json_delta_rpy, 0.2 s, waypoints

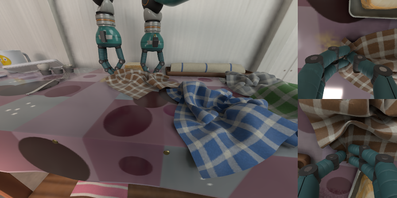R 621 40 817, 1 0 -100, -26 97 0, 3, tips 0 -11 145, 12 9 146, -12 9 146. L 579 193 832, 0 0 -100, -2 -100 0, 0, tips 0 7 145, 12 -3 146, -12 -4 146. Base. Head 6 29. Camera 184 9 925, 87 9 -48, 10 -99 0

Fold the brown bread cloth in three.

{"right": {"position": {"x": 0.1, "y": -0.4, "z": -3.1}, "rotation": {"roll": 0.0, "pitch": 0.2, "yaw": 0.0}, "grip": 0.00, "thumb": {"thumb_x": 0.0, "thumb_y": 3.3, "thumb_z": -0.1}, "index": {"index_x": 0.0, "index_y": -6.3, "index_z": 0.3}, "middle": {"middle_x": 0.0, "middle_y": -5.7, "middle_z": 0.3}}, "left": {"position": {"x": 0.4, "y": 0.1, "z": -0.2}, "thumb": {"thumb_x": 0.0, "thumb_y": -32.8, "thumb_z": -23.3}, "index": {"index_x": 0.0, "index_y": 25.0, "index_z": -15.3}, "middle": {"middle_x": 0.0, "middle_y": 24.7, "middle_z": -15.4}}, "base": {"forward": -0.1, "left": 0.1, "turn_left": 0.0}, "head": {"pan": 0.1, "tilt": 0.0}}
